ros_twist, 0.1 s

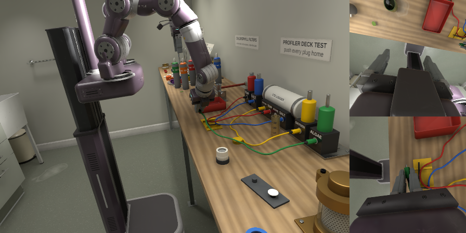R 375 -155 940, -7 60 -79, 100 9 -2, 14. L 362 200 1169, 0 0 -100, 0 -100 0, 94. Base. Camera 187 -1103 1293, 7 93 -36, 98 -13 -13

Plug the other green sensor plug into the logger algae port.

right_twist: {linear: {x: 0.081, y: -0.013, z: 0.122}, angular: {x: 0.00, y: -0.04, z: -0.70}}
right_gripper: {position: 0.000}
left_twist: {linear: {x: 0.000, y: 0.000, z: 0.000}, angular: {x: 0.00, y: 0.00, z: 0.00}}
left_gripper: {position: 0.094}
cmd_vel: {linear: {x: 0.000, y: 0.000}, angular: {z: 0.00}}
